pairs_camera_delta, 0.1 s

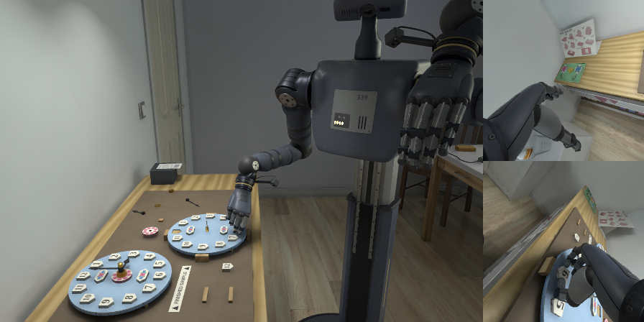R -13 233 1139, -27 92 29, 1 30 -95, 13, tips 17 27 107, 17 66 108, 7 45 63, -10 43 55, -22 42 50. L 277 -18 533, 2 95 30, 66 -24 71, 96, tips 15 12 123, 21 -106 124, 4 -106 125, -12 -107 122, -28 -104 102. Base. Camera 607, -2 -95 -30

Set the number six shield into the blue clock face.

R: position x=+0 y=+1 z=+0 grip=+2 thumb thumb_x=+0 thumb_y=-2 thumb_z=+0 index index_x=+0 index_y=+2 index_z=+0 middle middle_x=+0 middle_y=+0 middle_z=+0 ring ring_x=+0 ring_y=-1 ring_z=+0 little little_x=+0 little_y=+0 little_z=+0 | L: position x=+0 y=+0 z=+0 | base forward=+0 left=+0 turn_left=+0.0
